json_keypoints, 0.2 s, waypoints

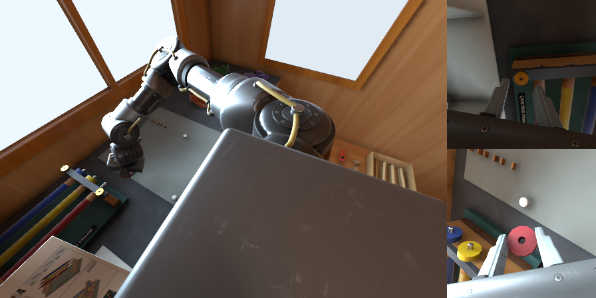R 587 -213 94, 48 6 -88, -74 -52 -44, 41. L 601 236 171, 0 0 -100, 94 -34 0, 37. Base. Head -64 53. Camera 83 -67 705, 26 -55 -80, -90 -44 0
{"right": {"points": [529.3, -220.0, 199.7, 609.2, -197.4, 107.8, 564.0, -229.0, 81.2]}, "left": {"points": [601.0, 235.6, 291.5, 627.5, 226.3, 171.3, 573.8, 245.9, 171.6]}, "base": [0.0, 0.0, 0.000], "head": [-1.120, 0.919]}

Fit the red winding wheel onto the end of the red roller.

{"right": {"points": [534.8, -230.3, 207.7, 608.4, -196.4, 115.5, 568.8, -217.4, 90.5]}, "left": {"points": [601.0, 235.6, 291.4, 627.4, 226.2, 171.3, 573.8, 245.8, 171.5]}}
